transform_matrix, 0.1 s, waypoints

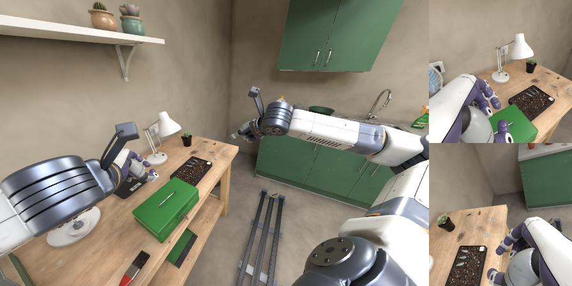R 511 -413 366, 67 38 -63, 35 -92 -18, 14, tips 15 25 124, 16 64 124, 6 44 74, -10 40 66, -21 39 60. L 475 -79 370, 21 -63 -75, -98 -16 -14, 8, tips 18 -30 107, 18 -64 108, 6 -44 74, -10 -40 66, -21 -39 60. Base. Camera 125 -52 634, 72 -48 -50, -56 -83 0
right matrix: 0.650 0.350 0.675 0.511 0.101 -0.919 0.380 -0.413 0.754 -0.179 -0.633 0.366; gripper: 0.014; thumb: 0.015 0.025 0.124; index: 0.016 0.064 0.124; middle: 0.006 0.044 0.074; ring: -0.010 0.040 0.066; little: -0.021 0.039 0.060
left matrix: 0.037 -0.977 0.208 0.475 -0.764 -0.162 -0.625 -0.079 0.645 -0.136 -0.752 0.370; gripper: 0.008; thumb: 0.018 -0.030 0.107; index: 0.018 -0.064 0.108; middle: 0.006 -0.044 0.074; ring: -0.010 -0.040 0.066; little: -0.021 -0.039 0.060
base: 0.000 0.000 0.000

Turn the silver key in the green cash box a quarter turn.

right matrix: 0.637 0.388 0.667 0.530 0.127 -0.905 0.405 -0.389 0.761 -0.173 -0.626 0.292; gripper: 0.000; thumb: 0.017 0.050 0.117; index: 0.019 0.043 0.117; middle: 0.006 0.043 0.070; ring: -0.010 0.040 0.063; little: -0.021 0.039 0.057
left matrix: 0.069 -0.977 0.200 0.489 -0.776 -0.179 -0.605 -0.084 0.627 -0.114 -0.771 0.326; gripper: 0.005; thumb: 0.018 -0.033 0.104; index: 0.019 -0.058 0.106; middle: 0.006 -0.043 0.073; ring: -0.010 -0.040 0.065; little: -0.022 -0.039 0.059
